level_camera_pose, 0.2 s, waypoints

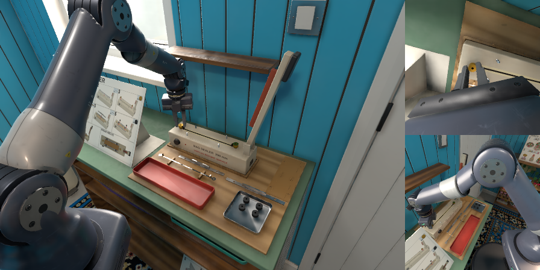R -116 497 768, 0 100 0, 100 0 -2, 19. Base. Camera 600, -3 59 81, 100 6 0
R471624442500600500600500498019 B500500500

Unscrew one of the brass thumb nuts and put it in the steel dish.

R471624442500600499589500545016
